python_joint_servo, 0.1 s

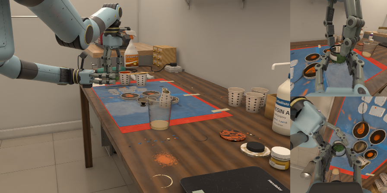R joints 55 -15 51 -9 -106 -60, 618 -91 920, -1 0 -100, 94 -34 -1, 41. L joints 38 -11 35 90 -62 70, 619 -97 885, 34 -94 0, -94 -34 0, 47. Torso joints 462. Camera -356 -695 1144, 87 41 -29, 42 -91 0
right.servo_j([0.967, -0.269, 0.898, -0.164, -1.857, -1.047])
right.gripper.move(0.041)
left.servo_j([0.671, -0.198, 0.606, 1.572, -1.080, 1.216])
left.gripper.move(0.047)
torso.move(0.462)

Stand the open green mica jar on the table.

right.servo_j([0.965, -0.270, 0.903, -0.164, -1.859, -1.047])
right.gripper.move(0.002)
left.gripper.move(0.037)
